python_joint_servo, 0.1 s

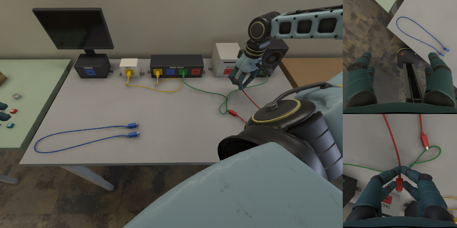R joints 36 120 -60 109 107 -66 -84, 281 -556 85, -3 -2 -100, 23 97 -2, 0, tips 19 -1 131, 19 7 132, -19 11 130, -19 -14 130. L joints 120 39 -102 90 -67 97 -40, 489 173 263, 0 0 -100, 0 -100 0, 112, tips 19 66 131, 19 -66 131, -19 -66 131, -19 66 131. Torso joints 688. Base. Head -40 55. Camera 108 -48 527, 44 -37 -82, -64 -77 0
right.servo_j([0.621, 2.095, -1.044, 1.902, 1.866, -1.151, -1.474])
right.gripper.move(0.000)
right.move_thumb(0.019, -0.001, 0.131)
right.move_index(0.019, 0.007, 0.132)
right.move_middle(-0.019, 0.011, 0.130)
right.move_ring(-0.019, -0.014, 0.130)
left.servo_j([2.092, 0.679, -1.786, 1.567, -1.171, 1.692, -0.702])
left.gripper.move(0.112)
left.move_thumb(0.019, 0.066, 0.131)
left.move_index(0.019, -0.066, 0.131)
left.move_middle(-0.019, -0.066, 0.131)
left.move_ring(-0.019, 0.066, 0.131)
torso.move(0.688)
base.move(0.000, 0.000, 0.000)
head.move(-0.698, 0.961)

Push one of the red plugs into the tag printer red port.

right.servo_j([0.536, 1.920, -0.943, 1.719, 1.808, -1.197, -1.173])
right.move_thumb(0.019, 0.035, 0.099)
right.move_index(0.019, -0.043, 0.076)
right.move_middle(-0.019, -0.036, 0.083)
right.move_ring(-0.019, 0.033, 0.085)
